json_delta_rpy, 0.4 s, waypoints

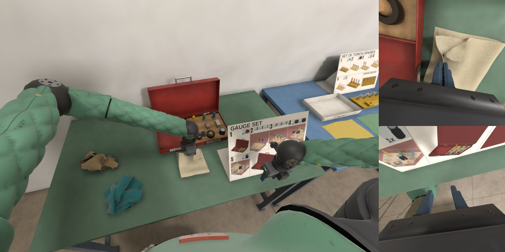R 328 -434 117, 0 0 -100, -2 -100 0, 43. L 583 -138 28, 0 0 -100, -100 3 0, 2. Base. Head -14 49. Camera 137 -27 794, 64 -16 -76, -25 -97 0

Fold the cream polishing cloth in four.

{"left": {"position": {"x": -0.5, "y": -0.1, "z": -3.3}, "rotation": {"roll": 0.1, "pitch": 0.1, "yaw": 0.0}, "grip": 0.13}}
